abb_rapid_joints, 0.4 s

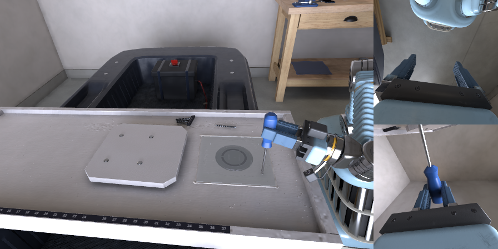R joints 4 20 -18 81 67 -91 -72, 447 -643 939, -27 -95 17, 96 -27 0, 29. L joints -69 22 -18 59 -6 115 49, 311 -31 961, 0 0 -100, 0 100 0, 94. Torso joints 240. Camera 925 -758 1298, -80 -14 -59, -13 99 -7
T_ROB_R: MoveAbsJ [4.0,20.2,-18.2,81.4,67.1,-91.3,-72.1], vmax, fine, tool0;
T_ROB_R: g_MoveTo 29.1;
T_ROB_L: MoveAbsJ [-68.9,22.0,-18.4,59.1,-6.4,115.4,48.8], vmax, fine, tool0;
T_ROB_L: g_MoveTo 94.0;
Set_torso [240.5];

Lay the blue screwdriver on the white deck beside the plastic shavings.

T_ROB_R: MoveAbsJ [5.5,27.9,-19.3,70.2,72.3,-98.1,-77.6], vmax, fine, tool0;
T_ROB_R: g_MoveTo 0.4;
T_ROB_L: MoveAbsJ [-68.9,22.2,-18.4,58.9,-6.3,115.6,48.8], vmax, fine, tool0;
